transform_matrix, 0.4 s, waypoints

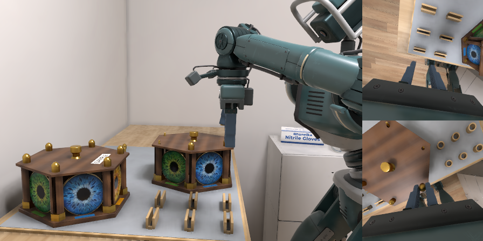R 365 -85 187, 20 -7 -98, -32 -95 0, 17. L 386 288 206, 0 0 -100, -6 -100 0, 36. Base. Camera 467 1045 373, 3 -99 -17, -100 -4 1
right matrix: 0.925 -0.323 0.199 0.365 -0.315 -0.946 -0.069 -0.085 0.210 0.001 -0.978 0.187; gripper: 0.017
left matrix: 0.998 -0.059 -0.001 0.386 -0.059 -0.998 0.004 0.288 -0.002 -0.004 -1.000 0.206; gripper: 0.036
base: 0.000 0.000 0.000

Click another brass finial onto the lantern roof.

right matrix: 0.926 -0.323 0.197 0.359 -0.316 -0.946 -0.066 -0.078 0.208 -0.001 -0.978 0.166; gripper: 0.000
left matrix: 0.998 -0.059 -0.001 0.386 -0.059 -0.998 0.004 0.288 -0.001 -0.004 -1.000 0.206
